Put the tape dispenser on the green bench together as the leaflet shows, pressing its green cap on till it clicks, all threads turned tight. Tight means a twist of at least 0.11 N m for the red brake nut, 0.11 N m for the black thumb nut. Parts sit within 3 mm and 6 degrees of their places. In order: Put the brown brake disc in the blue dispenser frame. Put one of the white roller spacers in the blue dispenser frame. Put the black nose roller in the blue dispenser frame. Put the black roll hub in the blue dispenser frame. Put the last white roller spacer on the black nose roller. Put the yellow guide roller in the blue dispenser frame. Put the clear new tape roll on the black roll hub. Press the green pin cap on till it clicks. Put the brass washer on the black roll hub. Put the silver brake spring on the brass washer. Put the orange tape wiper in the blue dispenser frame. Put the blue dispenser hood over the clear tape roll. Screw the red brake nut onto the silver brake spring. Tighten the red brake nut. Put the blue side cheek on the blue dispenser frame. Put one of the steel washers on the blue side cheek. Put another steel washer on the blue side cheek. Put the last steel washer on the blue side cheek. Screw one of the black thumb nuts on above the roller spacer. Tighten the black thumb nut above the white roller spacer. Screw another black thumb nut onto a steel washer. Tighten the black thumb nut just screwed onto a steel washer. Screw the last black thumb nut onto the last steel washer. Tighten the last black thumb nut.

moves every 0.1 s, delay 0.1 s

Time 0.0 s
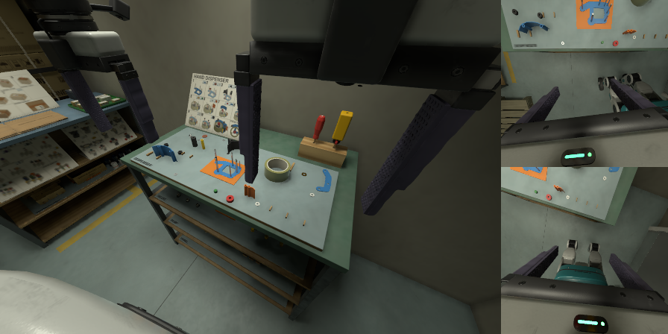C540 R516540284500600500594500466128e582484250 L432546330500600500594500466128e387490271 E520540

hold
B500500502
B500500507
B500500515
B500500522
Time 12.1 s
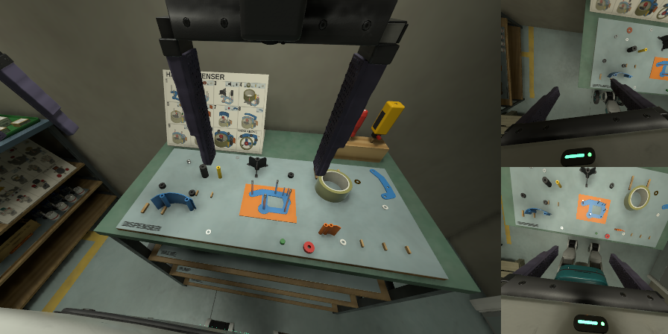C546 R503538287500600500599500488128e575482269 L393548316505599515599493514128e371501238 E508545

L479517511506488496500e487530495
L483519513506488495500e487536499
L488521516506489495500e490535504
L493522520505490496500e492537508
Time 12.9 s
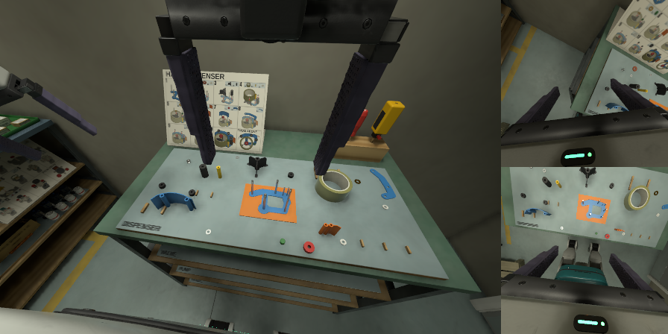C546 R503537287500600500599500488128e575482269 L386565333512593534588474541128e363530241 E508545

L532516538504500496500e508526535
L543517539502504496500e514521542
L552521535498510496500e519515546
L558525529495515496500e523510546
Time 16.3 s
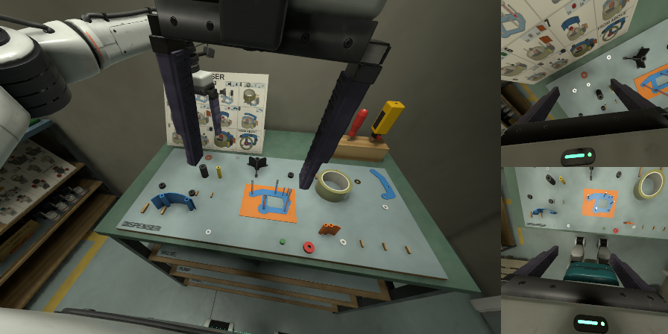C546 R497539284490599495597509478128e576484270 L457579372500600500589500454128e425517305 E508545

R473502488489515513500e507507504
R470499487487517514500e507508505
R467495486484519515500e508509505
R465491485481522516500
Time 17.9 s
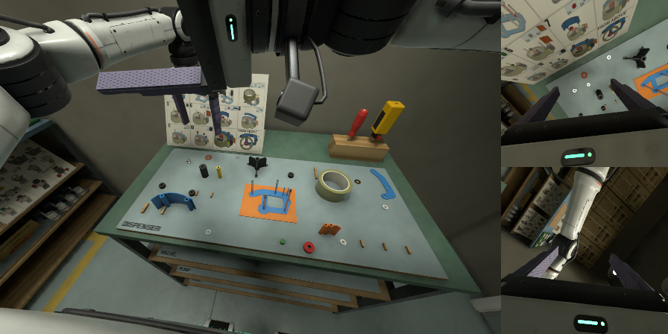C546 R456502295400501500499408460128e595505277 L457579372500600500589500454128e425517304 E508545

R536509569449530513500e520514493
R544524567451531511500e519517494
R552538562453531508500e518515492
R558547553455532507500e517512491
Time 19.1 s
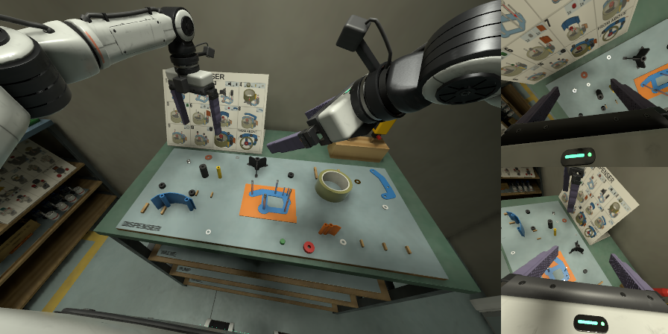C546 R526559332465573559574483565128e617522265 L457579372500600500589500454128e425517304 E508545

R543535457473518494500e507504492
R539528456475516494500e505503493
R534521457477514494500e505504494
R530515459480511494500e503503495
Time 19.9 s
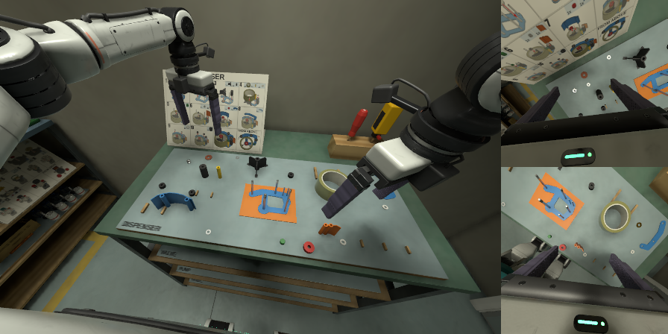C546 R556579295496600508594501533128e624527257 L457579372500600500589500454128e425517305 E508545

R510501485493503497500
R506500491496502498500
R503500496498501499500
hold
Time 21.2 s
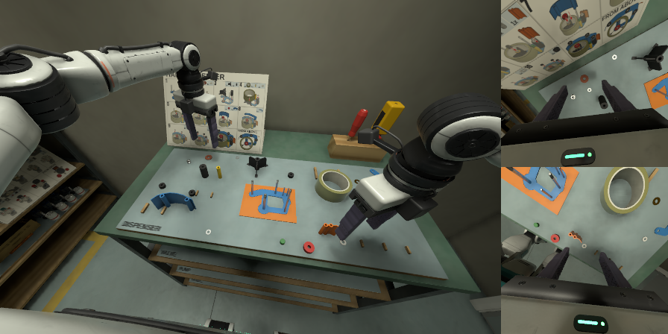C546 R559599291501600499596499529054e625536256 L457599372499600500588500453067e423526306 E508545

R500521500 L500521500
R500509500 L500509500
hold
R500500500
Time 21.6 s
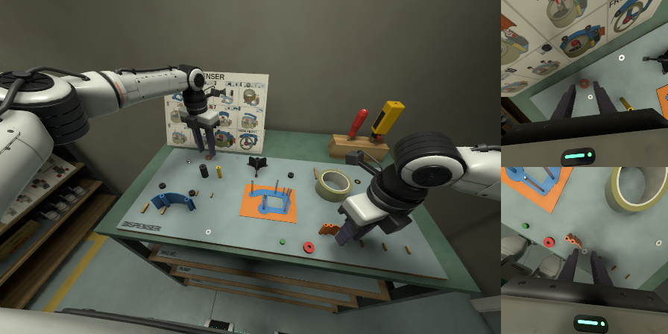C546 R559607291501600499596499529031e625539256 L457607372499600500588500453043e423529306 E508545

L500500500
L500501500500500500493
L500504500
L500509501500500500490
L500512501
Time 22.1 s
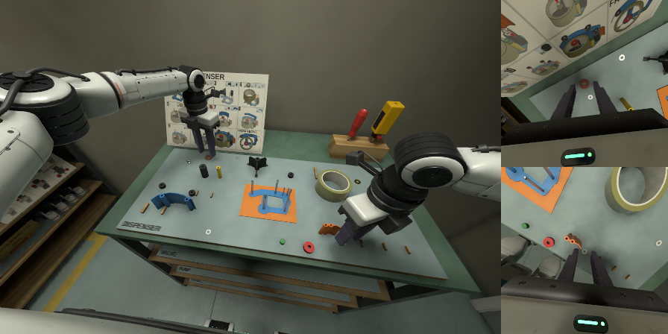C546 R559607291501600500596499529031e625539256 L457608372499600500588500453043e423530307 E508545

L500513501
L500510500
L500506500
hold
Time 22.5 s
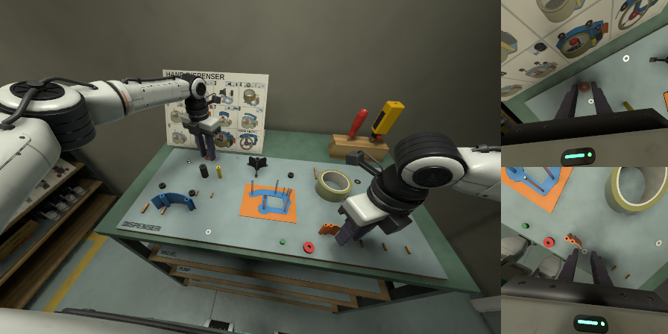C546 R559607291501600500596499529031e626539256 L457613372499600500588500453033e423532307 E508545

hold
L500502500500500500488
hold
hold
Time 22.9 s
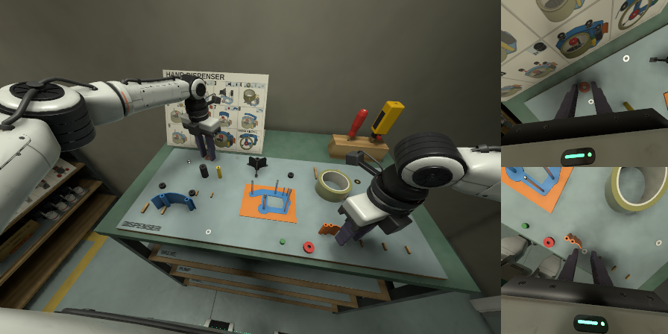C546 R559607291501600500596499529031e626539256 L457613372500600500588500453026e423532307 E508545

hold
L500501500
L501493499500500500494
L503484496
L511474487
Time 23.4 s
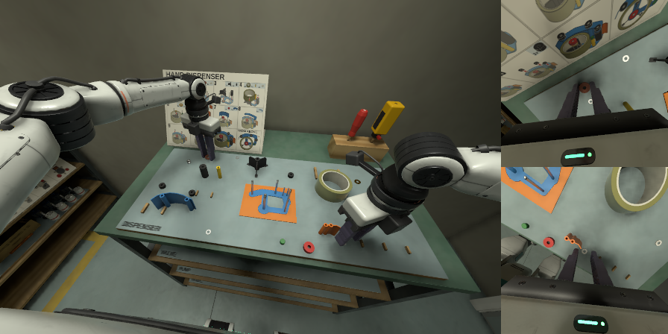C546 R559607291501600500596500529031e626539256 L457611372500600500588500453027e422530306 E508545

L520471476e491476495
L528472469
L532475464
L534479462
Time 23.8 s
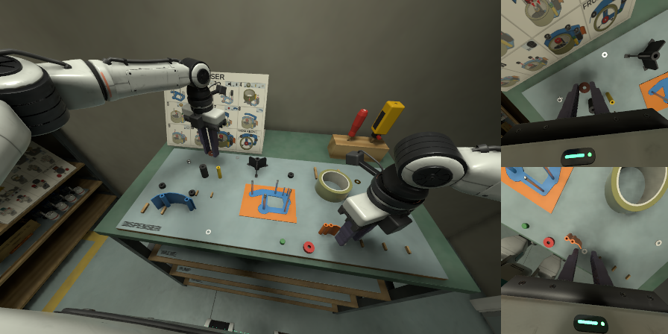C546 R559607291501600500596500529031e625539256 L465600363500600501588501453027e419523305 E508545

L534482461
L535486460e508484498
L536489459
L537491459
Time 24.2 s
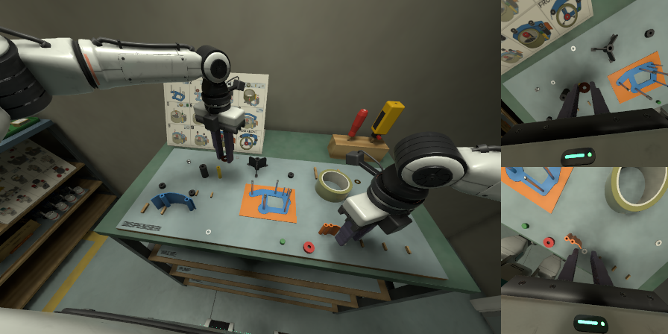C546 R559607291501600500596500529031e626539256 L481592346500600501588501453027e420515303 E508545

L537491460
L536492460e520488500
L535494460e523488499
L532501463
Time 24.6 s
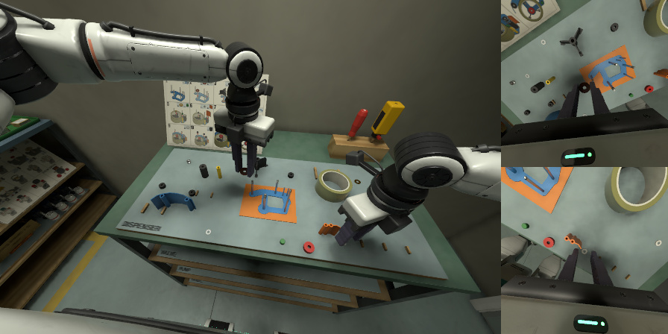C546 R559607291501600500596499529031e625539256 L499588326499600500588501453027e430509303 E508545

L527508469
L517511481
L508511492
L502507498
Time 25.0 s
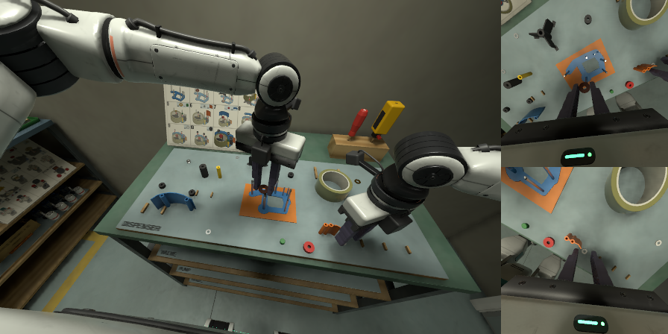C546 R559606291501600500596499529031e625539256 L509591315499600500588501453027e436510304 E508545

hold
L500500500
hold
hold
L500502500
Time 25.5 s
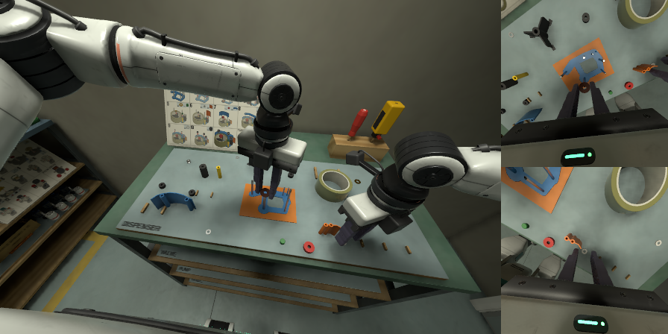C546 R559606291501600500596499529031e625539256 L509592315500600500588500453027e436510304 E508545

L500505500
L500507500
L500507500
L500505500
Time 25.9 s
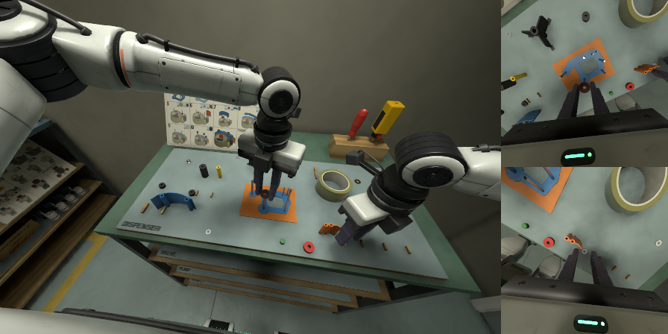C546 R559606291501600500596499529031e625539256 L509594315500600500588500453027e436511304 E508545

hold
hold
hold
R500505501500500500497 L500506500500500500508
R499511501500500500496 L500514500
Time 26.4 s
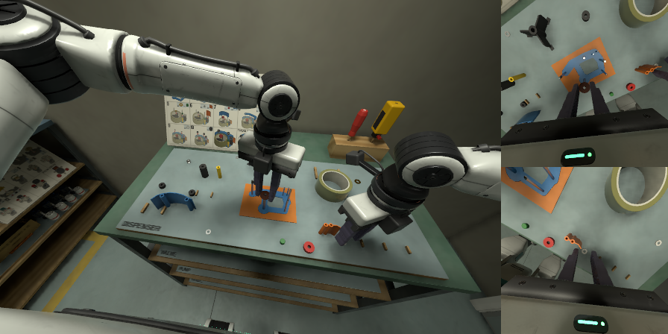C546 R559606291501600500596499529031e625539256 L509595315500600500588500453027e436511304 E508545

R499516501 L500522500e503508503
R500518501 L500526500e504509503
R500513501 L500528500
R500509500500500500497 L500525500
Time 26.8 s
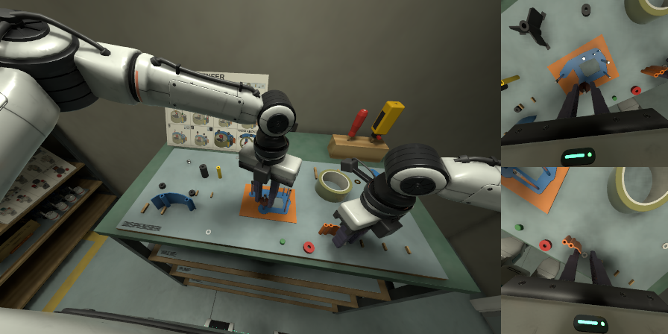C546 R559613291501600500596499529027e625542257 L509605315500600500588500453027e438517306 E508545

R500509500500500500500 L500518501
R502509500500500500497 L500510501500500500510
L500504501500500500507
R502509500500500499497 L501501501
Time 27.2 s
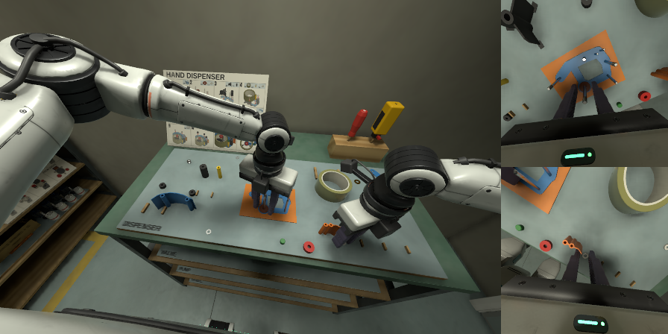C546 R559613292500600500596500529021e626542257 L509612315500600500588500453037e439520307 E508545

hold
R502509500500500499497
hold
R502509500500500499497 L500499501
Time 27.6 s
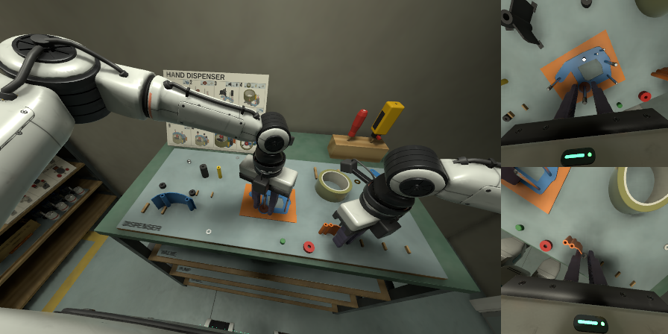C546 R559613292500600500596500529017e625542257 L509612315500600500588500453034e439520307 E508545

L500492501
R503509500500500499497 L501481501
L500466501
L498454503500500501505e493476493
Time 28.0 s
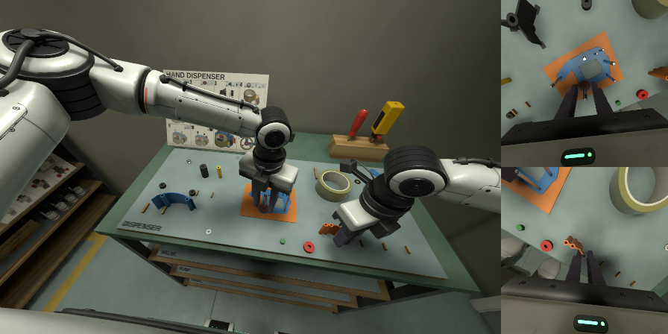C546 R559613291500600500595500530014e625542257 L509606315500600500588500453034e437516306 E508545

L493453506e490474491
R503508501 L486460511
R503501501 L475475518
R503491501 L465491525
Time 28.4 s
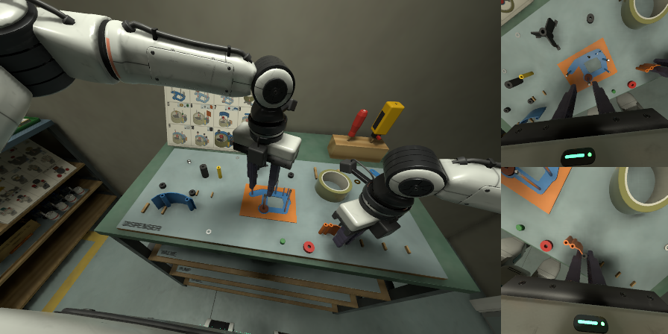C546 R559613292500600500595500530014e625542257 L504587318500600501588501453039e430508303 E508545

R500473501e501485501 L458501529
R496460503500500500500 L455505530e468506495
R489462511500501500500 L454507531500500500500e470508495
R480470520500502500500 L455508531e472508494
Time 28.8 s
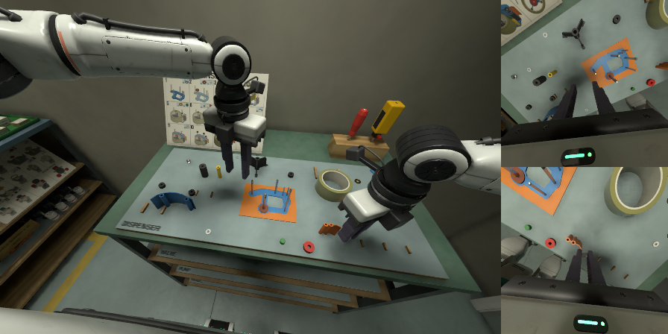C546 R558600293500600500596500529014e624534259 L485587331500600500588500453039e415511300 E508545

R470481529500502500500 L455510531
R464488535500503500500 L456509530
R461492537500504500500 L461513526
R461494537500503500500 L469517521
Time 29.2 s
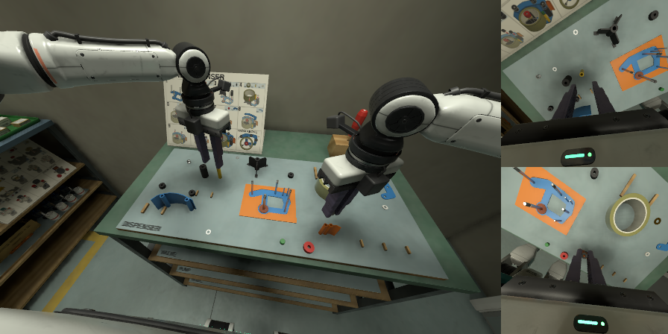C546 R544592306500600499597500525014e609531275 L465591344500600500588500453039e406516298 E508545

R466500533501503500500 L482517513
R472505527 L493514506
R482508517501501501500 L498507501
R492509509 L500502500
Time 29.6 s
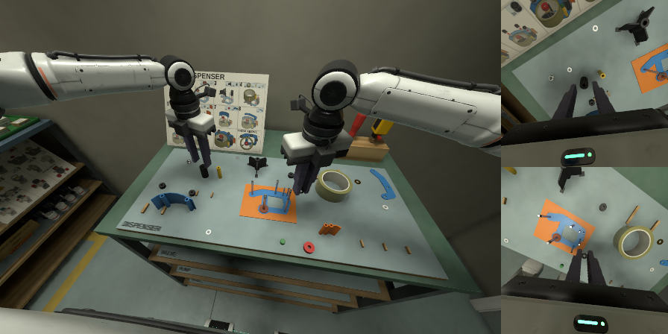C546 R531592318501600499598499522014e597531284 L459597348500600500588500453039e404520298 E508545

R498508504
R500505501
R500503500
R500502500
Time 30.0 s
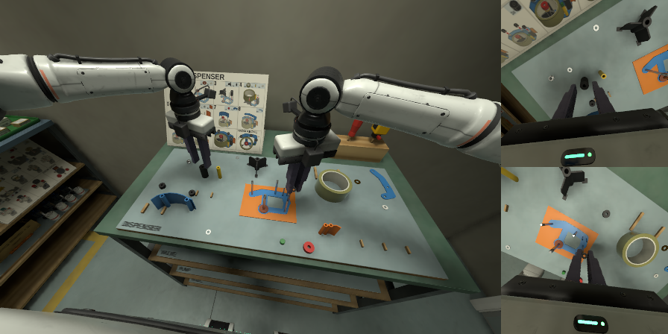C546 R529595320500600500598500522014e595533285 L458598348500600500588500453039e404520298 E508545

L500500500
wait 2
R497503501500501500494
R495504502
R496505502
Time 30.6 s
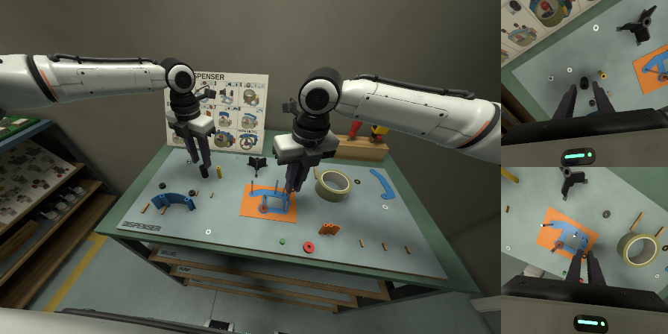C546 R528596320500600500598500521014e594533286 L458598348500600500588500453039e404520298 E508545

R499505501
R500506501500499500504
R500505501
R500504500
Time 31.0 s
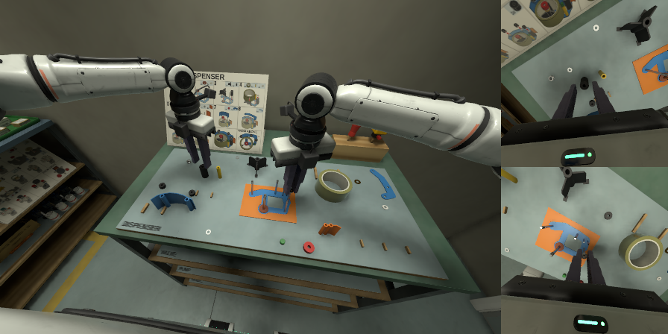C546 R527598321500600500598500522013e593534286 L458598348500600500588500453039e404520298 E508545

R500504499
hold
R500501500
hold
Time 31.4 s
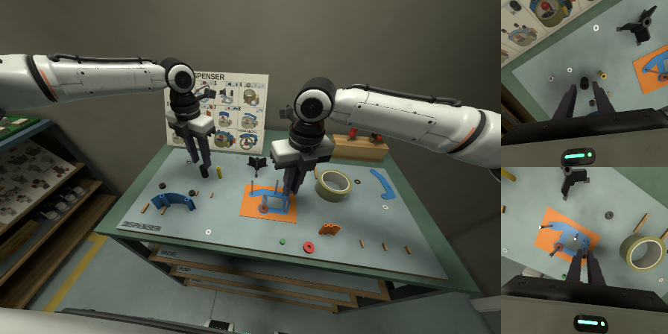C546 R527599321500600500598500521013e593535286 L458598348500600500588500453039e404520298 E508545

hold
R500509500 L500504500
R500520500e500506500 L500509500e502500501
R500528500 L500515500
R500531500 L500517500
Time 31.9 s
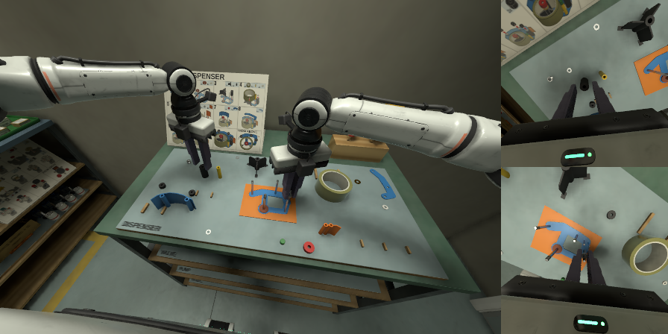C546 R527605321500600500598500522013e593536286 L458600348500600500588500453039e404520298 E508545

R500524500 L499514500
R500514500 L499509500
R500508500
hold
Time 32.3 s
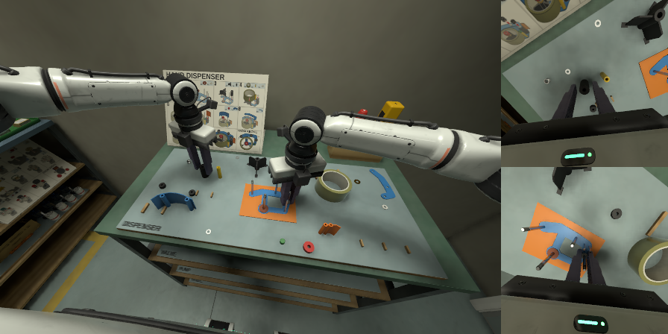C546 R527612321500600500598500522013e593541286 L458606349500600500588500453039e404523299 E508545

L500501501
R500508500500500500510 L500501501500500500478
R500508500500500500509
hold
hold
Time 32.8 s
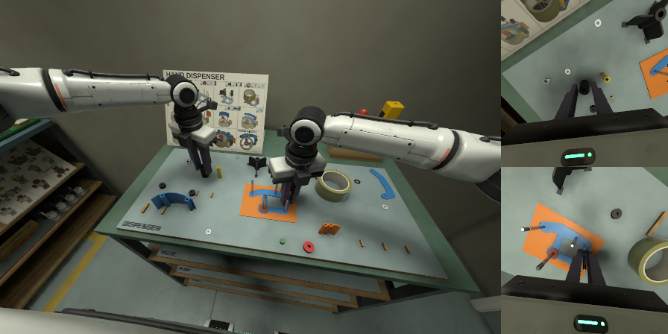C546 R527612321500600500598500522013e593541286 L458606349500600500588500453022e404523299 E508545

hold
hold
L500500501500500500495
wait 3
R499504499 L500497501
R499495499 L500489501
